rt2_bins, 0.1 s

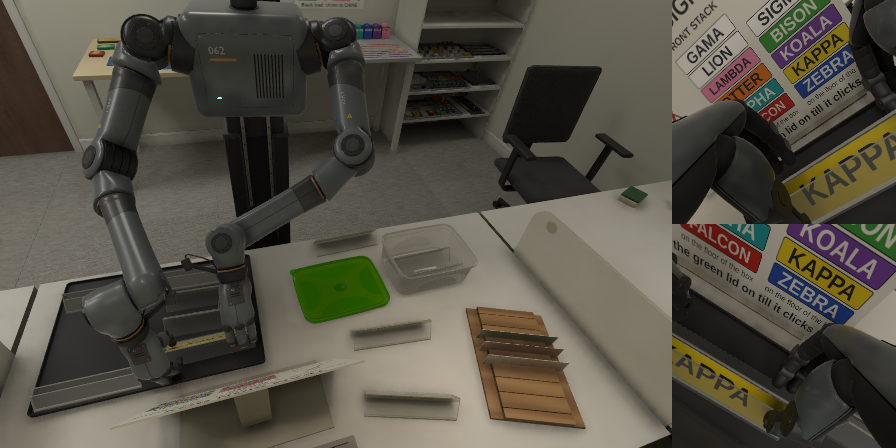R 596 -204 40, -53 11 -84, 85 14 -51, 26, tips 17 23 124, 25 63 124, 6 68 124, -13 41 61. L 580 -67 60, 6 1 -100, -98 -17 -6, 60, tips 17 15 121, 25 -61 124, 6 -62 125, -14 -62 121. Base. Camera 1032 29 814, -71 18 -68, 18 98 7

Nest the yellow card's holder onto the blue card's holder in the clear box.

0 129 128 128 126 134 128 226 128 128 128 128 128 128 128 128 128 128 128 128 130 120 125 128 128 127 96 128 128 128 128 128 128 128 128 128 128 128 128 128 128 128
